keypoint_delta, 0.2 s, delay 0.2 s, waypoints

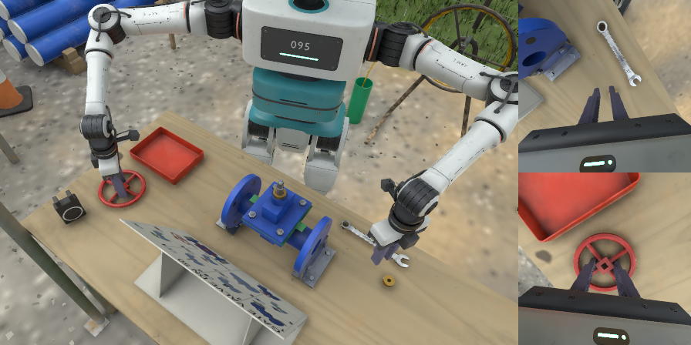R -402 949 698, 0 100 0, 30 0 -95, 45. L 332 864 430, 0 100 -1, 91 0 43, 23. Base. Camera 962, 2 78 63, 100 -3 0

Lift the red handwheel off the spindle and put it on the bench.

R500500500495499516505499485 L481480513504500481496500521 B500500500
